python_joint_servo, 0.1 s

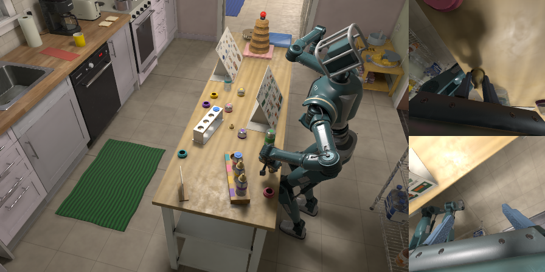R joints 103 -11 79 111 74 97 77, 304 -485 254, 0 0 -100, 0 -100 0, 110. L joints 89 123 -114 128 -79 73 -102, 159 395 45, -8 -42 -90, 98 -18 0, 25. Torso joints 372. Base. Camera -170 1525 1297, 42 -61 -67, -83 -56 0
right.servo_j([1.790, -0.187, 1.384, 1.938, 1.286, 1.699, 1.350])
right.gripper.move(0.110)
left.servo_j([1.552, 2.153, -1.996, 2.227, -1.376, 1.279, -1.779])
left.gripper.move(0.025)
torso.move(0.372)
base.move(0.000, 0.000, 0.000)

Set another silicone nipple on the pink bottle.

right.servo_j([1.794, -0.187, 1.380, 1.935, 1.281, 1.703, 1.351])
left.servo_j([1.593, 2.138, -1.852, 2.188, -1.285, 1.421, -1.736])
left.gripper.move(0.022)
torso.move(0.369)
